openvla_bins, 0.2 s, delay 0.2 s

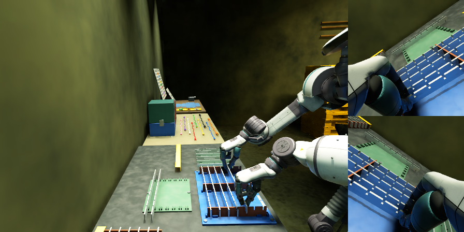R 282 262 1180, -9 97 21, -100 -9 1, 0, tips 22 50 152, 25 67 154, 9 56 79. L 272 328 862, -9 98 20, 100 9 -2, 0, tips 21 -49 152, 25 -66 154, 9 -56 79. Base. Camera 558, -4 -98 -20

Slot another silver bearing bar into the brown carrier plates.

128 132 128 128 128 128 0 128 128 128 128 128 128 128 128 128 128 132 129 128 128 128 1 128 128 128 128 128 128 128 128 128 128 128 128
